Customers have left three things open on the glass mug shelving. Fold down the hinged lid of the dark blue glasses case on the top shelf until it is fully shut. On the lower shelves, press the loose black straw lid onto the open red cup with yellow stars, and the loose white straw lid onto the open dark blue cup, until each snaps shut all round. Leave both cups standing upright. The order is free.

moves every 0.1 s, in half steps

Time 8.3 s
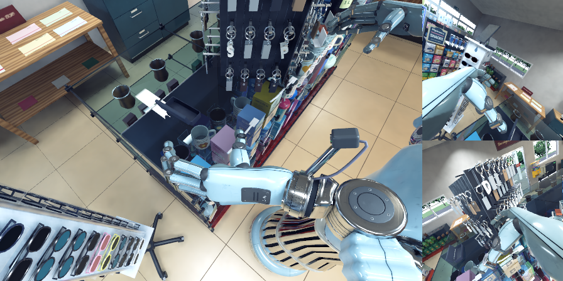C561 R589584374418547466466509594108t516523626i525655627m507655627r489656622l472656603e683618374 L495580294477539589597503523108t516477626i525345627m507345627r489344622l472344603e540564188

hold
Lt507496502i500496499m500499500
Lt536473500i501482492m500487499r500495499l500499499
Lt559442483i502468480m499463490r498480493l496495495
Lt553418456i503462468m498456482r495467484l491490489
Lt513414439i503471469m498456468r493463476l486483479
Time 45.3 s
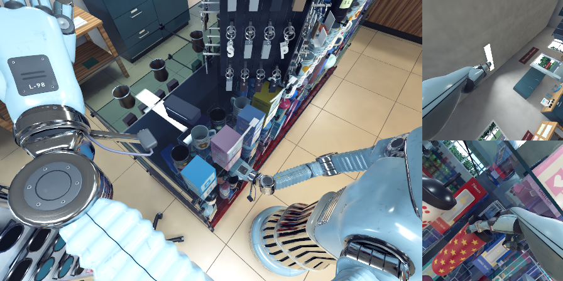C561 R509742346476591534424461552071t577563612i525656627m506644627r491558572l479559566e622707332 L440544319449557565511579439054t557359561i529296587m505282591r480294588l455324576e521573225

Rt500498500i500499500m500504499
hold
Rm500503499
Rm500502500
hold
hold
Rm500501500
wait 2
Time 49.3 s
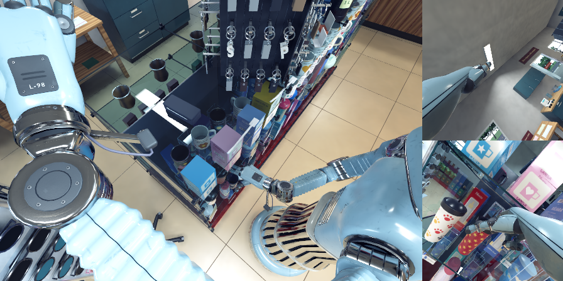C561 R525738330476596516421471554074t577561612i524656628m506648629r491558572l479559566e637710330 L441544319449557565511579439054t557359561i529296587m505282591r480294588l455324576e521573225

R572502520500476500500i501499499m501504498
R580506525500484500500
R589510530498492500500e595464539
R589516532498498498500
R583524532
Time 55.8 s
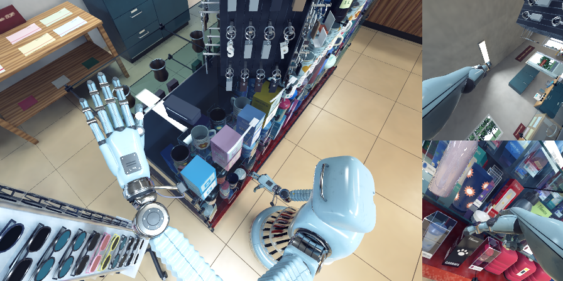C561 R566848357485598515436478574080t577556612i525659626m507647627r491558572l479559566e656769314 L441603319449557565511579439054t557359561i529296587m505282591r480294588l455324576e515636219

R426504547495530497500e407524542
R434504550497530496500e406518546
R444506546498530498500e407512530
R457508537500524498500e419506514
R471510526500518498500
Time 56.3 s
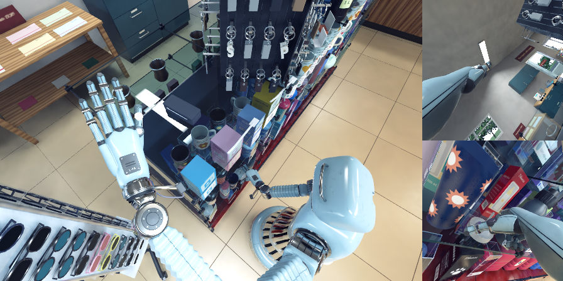C561 R547851371491598515461483590080t577556612i525659626m507647627r491558572l479559566e631773323 L440604319449557565511579439054t557359561i529296587m505282591r480294588l455324576e515636219

R486514516500510500500
R495516509
R501518506
R501518504
R500512502
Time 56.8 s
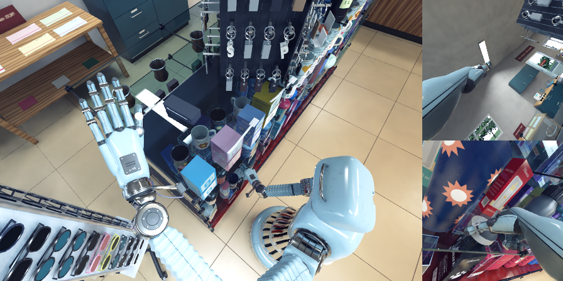C561 R545855374492598516465483592080t577556612i525659626m507647627r491558572l479559566e624773325 L440604319449557565511579439054t557359561i529296587m505282591r480294588l455324576e515636219

hold
hold
hold
Ri500497501m500495501
Ri501495502
Ri501495502m500495501
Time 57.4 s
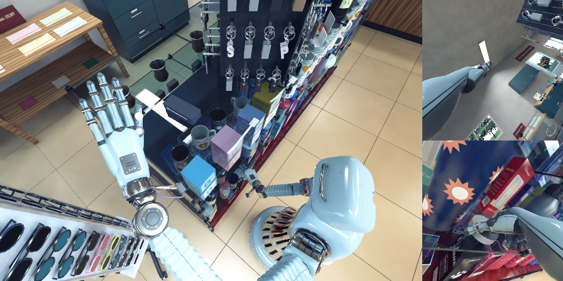C561 R545856374492598516465483592077t577556612i526656627m507643628r491558572l479559566e623773325 L440604319449557565511579439054t557359561i529296587m505282591r480294588l455324576e515636219

Ri500495502m500495501
Ri500495502m500495501
Rm500495500
Rm500495500
Ri500498500m500495500
Rm500495500
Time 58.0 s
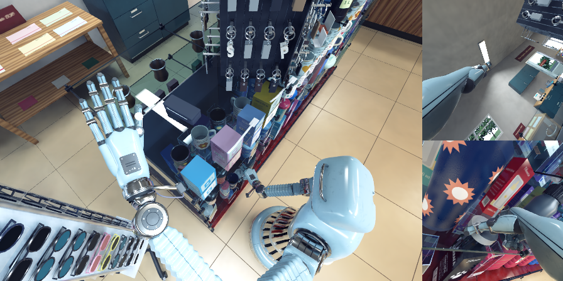C561 R545856374492598516465483592069t577556612i526649630m507635629r491558572l479559566e623773325 L440604319449557565511579439054t557359561i529296587m505282591r480294588l455324576e515636219

Rm500495500
Rt500499500i500498500m500495500
Rm500495500
hold
Ri500498500m501496500
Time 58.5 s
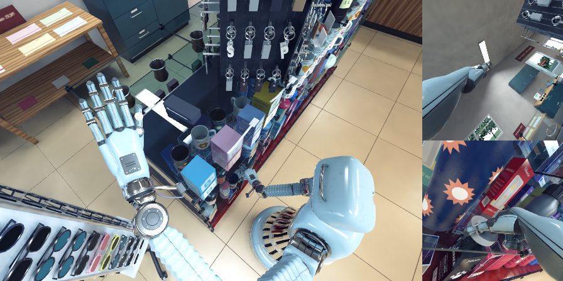C561 R545856374492598516465482592067t578555612i526647630m506631628r491558572l479559566e623773325 L440604319449557565511579439054t557359561i529296587m505282591r480294588l455324576e515636219

R500498500t499500501
R500480498t499501501m501496500
R500464498t498502501i499498500
R502472498t499503501m499498499
Rt499503500m499500499
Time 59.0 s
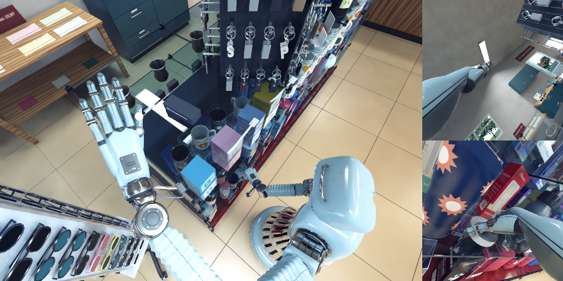C561 R545850373492599515465483592066t577555612i525644629m507630628r491558572l479559566e628773323 L440603319449557565511579439054t557359561i529296587m505282591r480294588l455324576e515636219

Rt499504500
Rt500503500i500498500m500500499
R500492500502498502500t500503500
R508454497511488506500e548498511
R517414493518478512500e588494520
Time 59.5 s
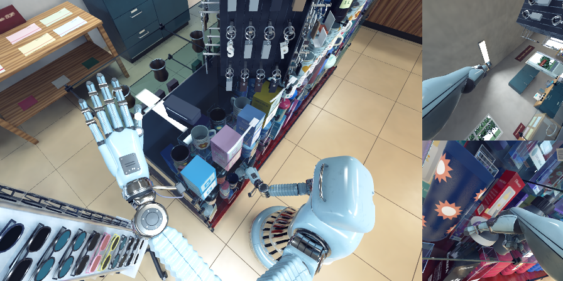C561 R546843373488597520460476588065t578557612i525645629m506631627r491558572l479559566e632773324 L440604319449557565511579439054t557359561i529296587m505282591r480294588l455324576e515636219

R521396491520476515500e596488519
R519396489521478519500e585482516
R512404486510488527500e568484506
R501414482499496533500e548488499
R484432474492496525500
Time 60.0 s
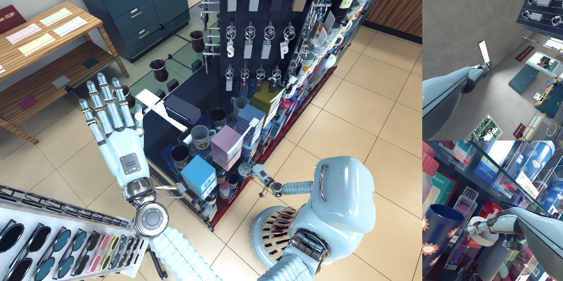C561 R548817369464590526457459580064t578557612i525644629m506631627r491558572l479559566e653769327 L440604319449557565511579439054t557359561i529296587m505282591r480294588l455324576e514636219

R464454463490492514500
R449478453496486503500
R438494448507484493500
R437508455516486486500
R441512466520488483500t500499500m501498500e441512500
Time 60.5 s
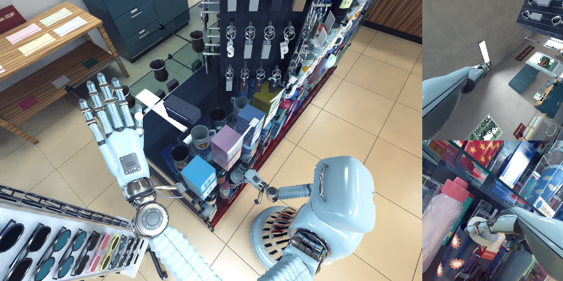C561 R533814357466590526445458573064t578557612i525644629m506631627r491558572l479559566e646771324 L440604319449557565511579439054t557359561i529296587m505282591r480294588l455324576e515636219

R456510488512492488500t499498500m501497500
R473506506t499498501m502497501
R489502510m500499500
Rt500499500m500501500
Rt500501500m498502500
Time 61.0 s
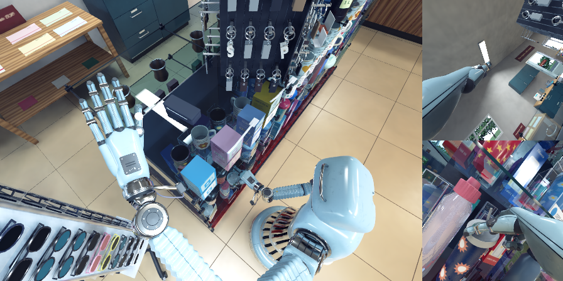C561 R528815357468591528442458570064t577555612i525643629m507629627r491558572l479559566e639772326 L440604319449557565511579439054t557359561i529296587m505282591r480294588l455324576e515636219

Rt500503499m499501500
Rt501504499
hold
Rt501500500
Rt500498500
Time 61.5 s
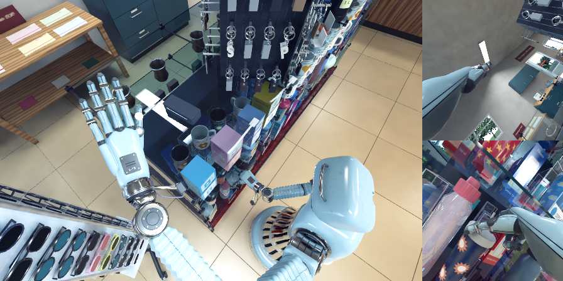C561 R528815357468591528442458570061t578558612i525643629m506629627r491558572l479559566e639772326 L440604319449557565511579439054t557359561i529296587m505282591r480294588l455324576e515636219

hold
Rt499498500i500505498m500505500
Ri499505499
Ri499505499m500505500
Rm500505500
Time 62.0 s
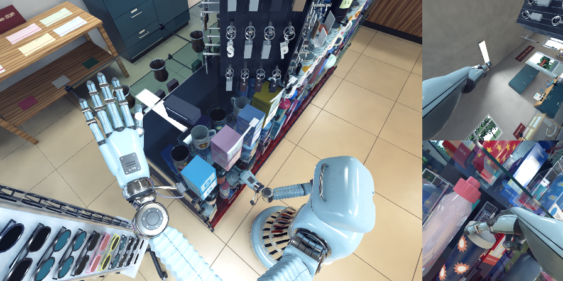C561 R528815357468591528442458570068t577557612i524648628m506635627r491558572l479559566e639772326 L440604319449557565511579439054t557359561i529296587m505282591r480294588l455324576e515636219

Ri500503499m500505499
Rm500505499
Rm500505500
Rm500505499
Ri500501500m500505499
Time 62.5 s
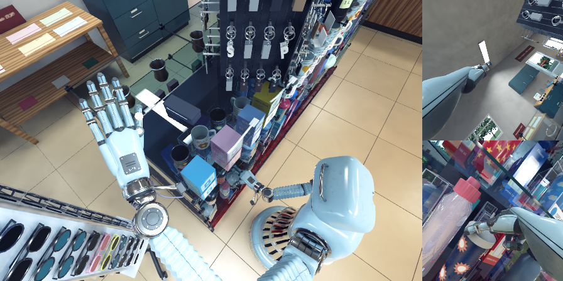C561 R528815357468591528442458570073t577557612i524650627m506643626r491558572l479559566e639772326 L440604319449557565511579439054t557359561i529296587m505282591r480294588l455324576e515636219

Rm500505499
hold
Ri500501500m500503500
hold
R502498500i501503500m500504501
R510492499501494492500i501503500m500504501
R522486497500488484500
